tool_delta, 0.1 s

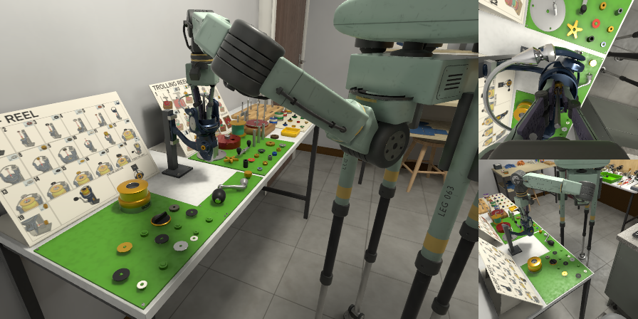R -102 218 818, 0 100 0, 99 0 -17, 13. Base. Camera 431, 0 41 91, 100 -1 0

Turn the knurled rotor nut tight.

R499499506500500545500 B500500500
